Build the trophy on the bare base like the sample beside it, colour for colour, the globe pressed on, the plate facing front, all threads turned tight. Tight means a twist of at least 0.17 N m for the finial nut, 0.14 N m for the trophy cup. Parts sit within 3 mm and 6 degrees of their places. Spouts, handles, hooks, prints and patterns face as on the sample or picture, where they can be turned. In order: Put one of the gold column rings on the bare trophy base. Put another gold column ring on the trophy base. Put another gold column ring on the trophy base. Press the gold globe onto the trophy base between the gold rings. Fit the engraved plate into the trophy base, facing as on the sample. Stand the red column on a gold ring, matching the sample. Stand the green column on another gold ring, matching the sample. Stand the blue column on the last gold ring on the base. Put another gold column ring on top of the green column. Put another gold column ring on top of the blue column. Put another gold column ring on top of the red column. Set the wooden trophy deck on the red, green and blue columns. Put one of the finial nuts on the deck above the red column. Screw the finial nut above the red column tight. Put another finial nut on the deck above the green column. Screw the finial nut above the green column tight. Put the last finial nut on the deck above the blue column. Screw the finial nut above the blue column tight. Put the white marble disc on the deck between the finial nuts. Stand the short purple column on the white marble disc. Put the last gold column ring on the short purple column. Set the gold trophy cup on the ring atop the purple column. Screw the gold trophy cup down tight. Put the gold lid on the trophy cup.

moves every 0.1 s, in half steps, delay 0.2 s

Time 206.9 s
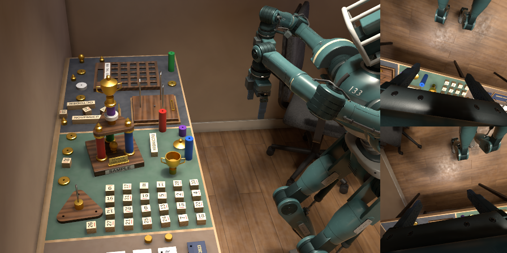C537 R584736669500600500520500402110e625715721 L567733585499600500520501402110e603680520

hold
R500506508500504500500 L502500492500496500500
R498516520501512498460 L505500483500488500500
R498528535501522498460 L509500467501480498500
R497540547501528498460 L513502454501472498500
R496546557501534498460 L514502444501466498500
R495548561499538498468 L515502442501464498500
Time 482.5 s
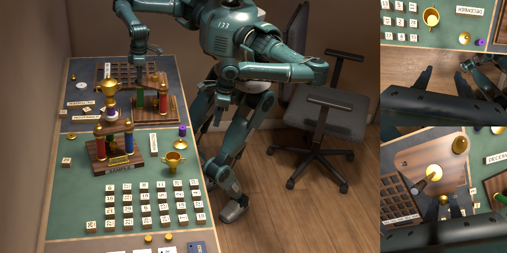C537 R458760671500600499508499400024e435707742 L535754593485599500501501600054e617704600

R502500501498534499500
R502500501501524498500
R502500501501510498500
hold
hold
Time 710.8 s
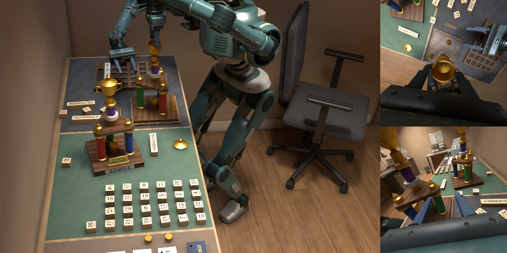C537 R445759684534526410406500465055e448724802 L474717672499600501453499588067e536669630

L500498500501388498500
L500500500501390498500
L501500498500390500500
L500508500498406499500
L500522500500434500500
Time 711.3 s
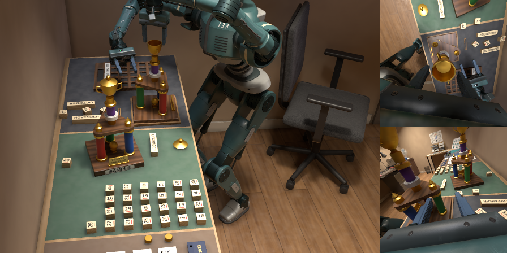C537 R445759684534526410406500465055e448725802 L474717672499600501400499496067e540661636

L500526500500464500500
L501514498500484500500
hold
hold
L500500500500502500497
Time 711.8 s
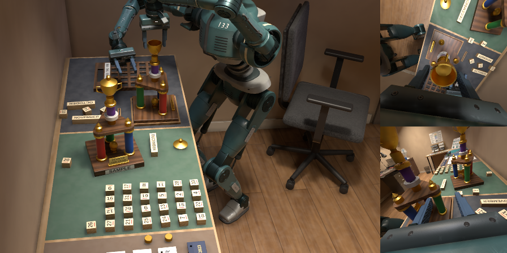C537 R445759684534526410406500465055e448725802 L474721672499600500404499472067e540660638

hold
L500500500500500500497
L500500500500500500497
L500500500500500500497
L500500500500500500497
L500500500500500500497
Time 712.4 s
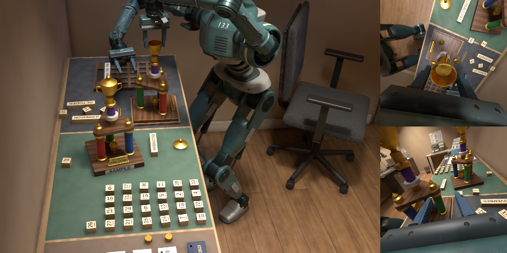C537 R445759684534526410406500465055e448725802 L474721672499600500404499473059e540660638

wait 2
L500500500500500500497
L500500500500524500500
L500500500500566500500
L499500502500596500500e490520478
L501500502500606500500
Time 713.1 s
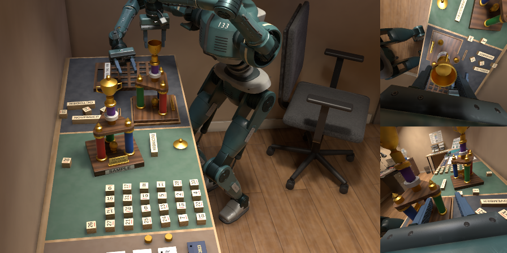C537 R445759684534526410406500465055e448725802 L474721672499600500400499493058e540661636

L501500502500606500500
L501500502502608501500
L501500502502608501500
L501500502500606500500
L502500501500606500500
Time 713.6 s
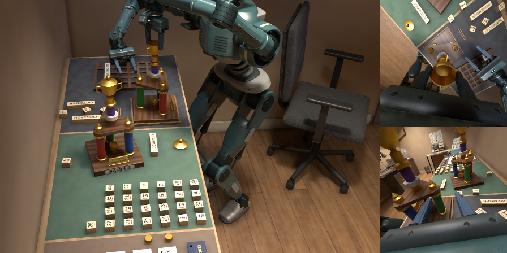C537 R445759683534526410406500465055e448724802 L474721672499600500439499579058e536668630

L502500501500606500500
L502500501500606500500e491522489
L502500501500606500500
L502500501500606500500
L502498501500606500500
